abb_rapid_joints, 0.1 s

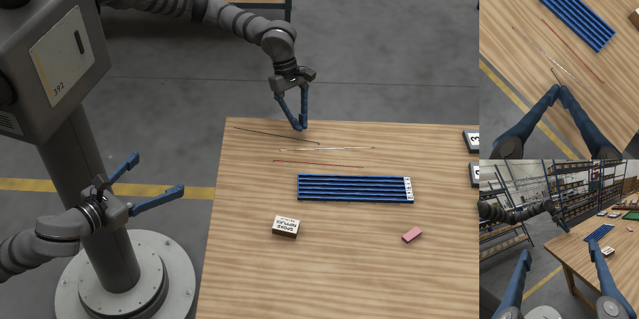R joints -8 27 12 136 -110 86 -67, 375 -127 223, 30 93 -20, 95 -32 -4, 124. L joints 28 49 -29 103 -146 89 -34, 569 299 37, 36 -28 -89, -61 -80 0, 0. Camera 861 -740 1113, -28 60 -75, 92 38 -4
T_ROB_R: MoveAbsJ [-8.2,26.8,11.8,136.5,-109.5,86.3,-67.1], vmax, fine, tool0;
T_ROB_R: g_MoveTo 124.0;
T_ROB_L: MoveAbsJ [27.7,49.5,-29.3,103.4,-146.1,89.2,-33.8], vmax, fine, tool0;
T_ROB_L: g_MoveTo 0.0;

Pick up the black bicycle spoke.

T_ROB_L: MoveAbsJ [28.2,47.0,-32.0,102.0,-147.6,87.8,-34.9], vmax, fine, tool0;
T_ROB_L: g_MoveTo 0.5;
